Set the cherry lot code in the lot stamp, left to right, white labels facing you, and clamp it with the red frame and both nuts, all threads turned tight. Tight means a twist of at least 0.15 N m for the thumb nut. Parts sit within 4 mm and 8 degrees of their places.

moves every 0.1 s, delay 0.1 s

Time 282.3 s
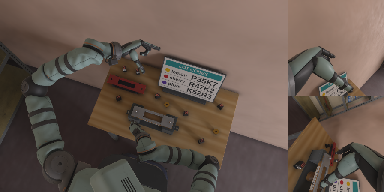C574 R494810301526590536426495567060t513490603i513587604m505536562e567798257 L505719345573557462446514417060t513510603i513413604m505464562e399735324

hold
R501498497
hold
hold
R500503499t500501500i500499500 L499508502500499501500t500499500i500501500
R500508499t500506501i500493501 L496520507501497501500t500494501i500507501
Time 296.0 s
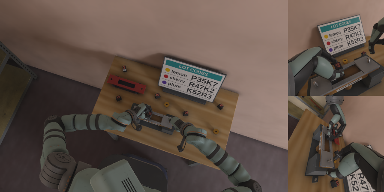C574 R535820305499600506437494577020t512517604i513563605m505536563e601781233 L505823320554583487469505405008t513474604i513446605m505463553e400795300

R518504490505483495500
R517503490505483495500 L499499499
R517503489505483496500
R518503490505483496500
R519503490506483496500
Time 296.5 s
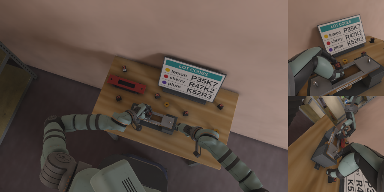C574 R545822300503599516415494552020t512517604i513563605m505536563e607772225 L505823320554583487469505405008t513474604i513446605m505463553e400795300

R518503489506482497500e505492485
R519504489506482498500
R520504489507483498500
R520504489507483498500
R520505488506483498500
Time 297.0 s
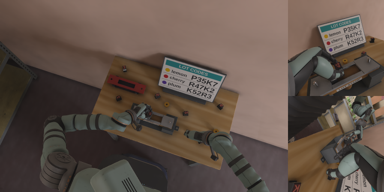C574 R556825295500596529402494521020t512517604i513563605m505536563e610767217 L505823320554583487469505405008t513474604i513446605m505463553e400795300

R522505488507483498500
R522506488507482499500
R522509488506482500500
R521514489506483500500
R519518491506485500500
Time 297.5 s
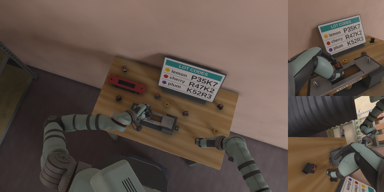C574 R569829289489591539401494487020t512517604i513563605m505536563e610767210 L505823320554583487469505405008t513474604i513446605m505463553e400795300

R511520494505488500500
R503518497503491500500
R499510499
R498502500501499499500
hold
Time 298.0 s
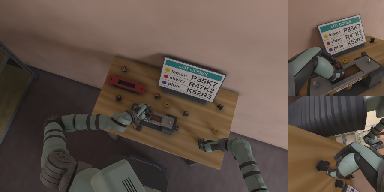C574 R573838287482589543405494471020t512517604i513563605m505536563e608774211 L505823320554583487469505405008t513474604i513446605m505463553e400795300

R499498499500500500500
hold
hold
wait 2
R498498500
L498499500t502486495
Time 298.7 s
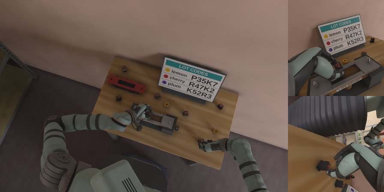C574 R573838287482588543405494470020t512517604i513563605m505536563e608774211 L505823320554583487469505405008t513474604i513446605m505463553e400795300

R498498500
hold
hold
hold
L497500499
L496501499500500501500
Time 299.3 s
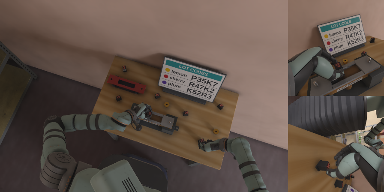C574 R572838287482588543405495470020t512517604i513563605m505536563e608774211 L505823320554583487469505405008t513474604i513446605m505463553e400795300

L497503499
L498504499e499499500
L499504499e499499500
L499504499t501489497i502511497e500500499
L499503499t500496499i500504499
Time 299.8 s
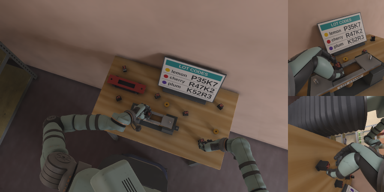C574 R572838287482588543405495470020t512517604i513563605m505536563e607774211 L504825320554583487469505405008t513474604i513446605m505463553e399795300

L499502499t500501500i500499500
Lt500501500i500499500
Lt500502500i500498500
Lt500502500i500498500
Lt500503500i500497500
Li500498500
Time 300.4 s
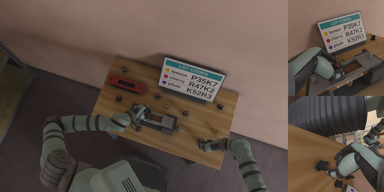C574 R572838287482588543405494470020t512517604i513563605m505536563e607774211 L504827320553584487469505405011t513477604i513443605m505463553e399795299

L499496499t500503500i500498500m500501504
L499493499m500501506
L497487501501501500500t500505500i500496500m500501507
L494482503501502502500t500504501m500500505
L488483507502504506500m500500502
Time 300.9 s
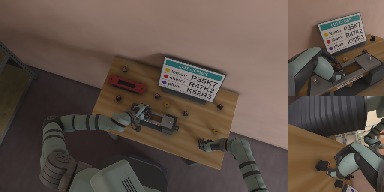C574 R572838287482588543405494470020t512517604i513563605m505536563e607774211 L504823320553584487468505405017t513481604i513439605m505464559e398793301

L479488513504507510500m500500502
L475492516506510512500
L476495516506511513500
L478497514507511513500
L479498513508511513500e492473512
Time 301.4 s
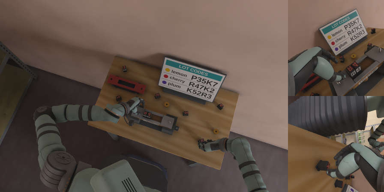C574 R572838287482588543405494470020t512517604i513563605m505536563e607774211 L493819327535593488455506411021t513484605i513437605m505464562e392781308

L480498512508510513500
L480498512509510513500
L480499511509511512500
L481499511509511512500
L481500510510510511500
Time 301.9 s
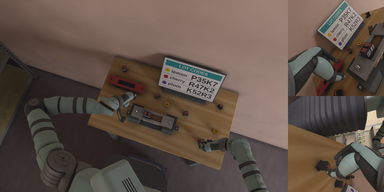C574 R572838287482588543405494470020t512517604i513563605m505536563e608774211 L482819334510599499436506423021t513484605i513437605m505464562e388769312

L481501510511510510500
L481503510511511510500
L481506510512511510500
L481510510512510509500
L483516508512510509500
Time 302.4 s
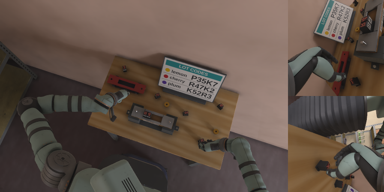C574 R572838287482588543405495470020t512517604i513563605m505536563e608774211 L470822341490597522419505441021t513484605i513437605m505464562e382763311

L488522505513510508500
L493527501513510507500
L497526499511509505500
L499523498508506504500
L499515499504503502500e504509498
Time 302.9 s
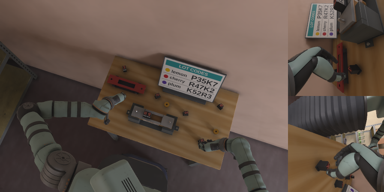C574 R572838287482588543405495470020t512517604i513563605m505536563e608774211 L465833344484589543410505457021t513484605i513437605m505464562e382770307

Le502501501
hold
hold
L499503502
L499508504
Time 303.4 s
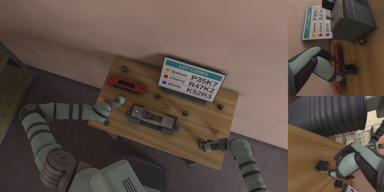C574 R572838287482588543405495470020t512517604i513563605m505536563e608774211 L465837344484587547409505459021t513484605i513437605m505464562e382772307

L499511505501500500500
L499512504t500498500i500502500
L498511502t500495499i500503500
L498510501t500491498i501507499m500499498
L498507501t500495500i500504500m500499501
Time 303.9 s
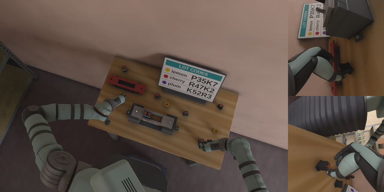C574 R572838288482588543405495470020t512517604i513563605m505536563e608774211 L465844347484587547409505459018t513482605i513438605m505464562e384776306

L499503500i500504500
Lt500499501i500503501
Lt500497500i500504500
Lt500496500i500504500
Lt500498500
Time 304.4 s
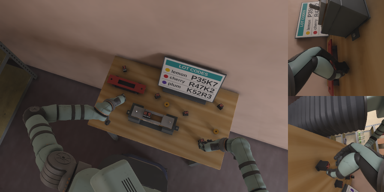C574 R572838287482588543405495470020t512517604i513563605m505536563e608774211 L464846347484587547409505459010t513476605i513445606m505463563e384777306

Lt500495498i500506498m500500499
Lt501489496i502512496m500500497
Lt501484494i502516494
Lt501484495i502515495m500500497
L499497499m500500497
L499490499500501500500
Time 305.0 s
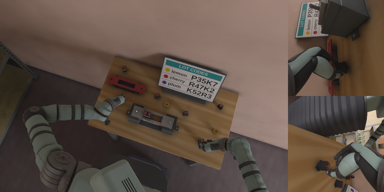C574 R572838287482588543405495470020t512517604i513563605m505536563e608774211 L464846347484587547409505459008t513475604i513447605m505463560e384777306

L500482499500503500500m500500497
L500476499500509500500
L500473498500515500500
L502474496500518500500m500500498
L505476494499519500500
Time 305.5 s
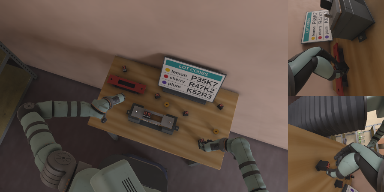C574 R572838287482588543405495470020t512517604i513563605m505536563e608774211 L465835347492586550403505475008t513475604i513447605m505463556e380764309

L508479493499519500500
L511481492500519500500m500500498
L511484491500519500500
L511486491499519500500
L512488491499519500500
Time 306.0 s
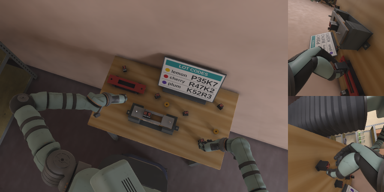C574 R572838287482588543405495470020t512517604i513563605m505536563e608774211 L471825343510586549401504511008t513475604i513447605m505463553e382749314

L513489491500519500500
L513490490500519500500
L513491490499519500500
L512491491499518500500
L512491492500518500500
